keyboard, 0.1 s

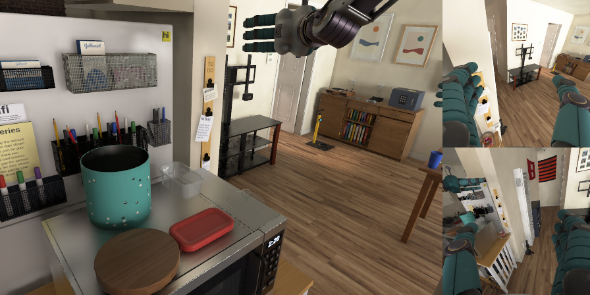R 862 165 1022, -90 7 42, 43 20 88, 202, tips 0 -119 232, 37 116 235, 0 116 235, -37 116 235. L 195 12 997, -14 10 98, 99 -5 15, 195, tips 0 113 232, 37 -110 235, 0 -110 235, -37 -110 235. Camera 825, 3 39 92, 100 -7 0

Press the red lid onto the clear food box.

R> d1 s1 L> s2 x17 thumb 0 -3 0 index 0 5 0 middle 0 5 0 ring 0 5 0
